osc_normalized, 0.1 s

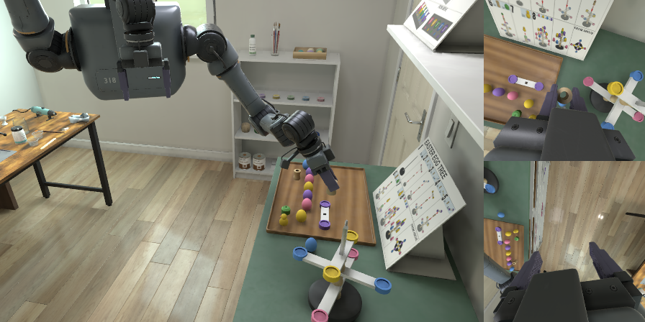R 316 55 522, 0 0 -100, 0 -100 0, 94. L 407 552 245, 14 51 -85, 96 -27 -1, 27. Base. Camera 1252 144 816, -87 14 -48, 17 99 -1

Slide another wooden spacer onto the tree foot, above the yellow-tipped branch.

[0.000, 0.000, 0.000, 0.000, 0.000, 0.000, -1.00, 0.132, -0.026, 0.054, -0.009, 0.009, -0.080, 0.71, 0.000, 0.000, 0.000]
